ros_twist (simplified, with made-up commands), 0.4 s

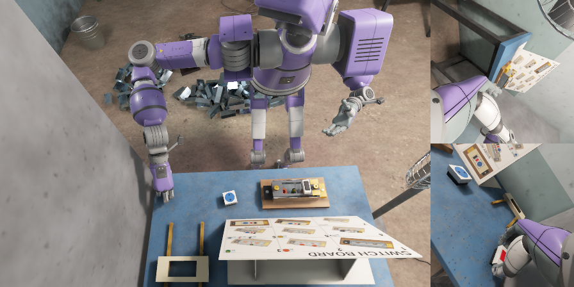R 437 -466 878, 7 -26 -96, 96 28 0, 41, tips 15 18 125, 24 73 126, 6 73 126, -10 40 66. L 214 158 952, 34 -63 70, -69 34 64, 96, tips 15 12 123, 21 -106 124, 4 -106 125, -13 -107 122. Base. Camera 758 -184 1732, -51 -10 -86, -1 99 -12

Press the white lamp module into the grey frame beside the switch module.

right_twist: {linear: {x: 0.000, y: 0.023, z: 0.033}, angular: {x: 0.00, y: 0.00, z: 0.00}}
right_gripper: {position: 0.023}
right_thumb: {thumb_x: 0.004, thumb_y: 0.056, thumb_z: -0.017}
right_index: {index_x: -0.005, index_y: -0.023, index_z: -0.007}
right_middle: {middle_x: 0.000, middle_y: -0.019, middle_z: -0.009}
right_ring: {ring_x: 0.000, ring_y: 0.000, ring_z: -0.008}
left_twist: {linear: {x: 0.000, y: 0.000, z: 0.000}, angular: {x: 0.00, y: 0.00, z: 0.00}}
left_gripper: {position: 0.096}
left_thumb: {thumb_x: 0.000, thumb_y: 0.000, thumb_z: 0.000}
left_index: {index_x: 0.000, index_y: 0.000, index_z: 0.000}
left_middle: {middle_x: 0.000, middle_y: 0.000, middle_z: 0.000}
left_ring: {ring_x: 0.000, ring_y: 0.000, ring_z: 0.000}
cmd_vel: {linear: {x: 0.000, y: 0.000}, angular: {z: 0.000}}
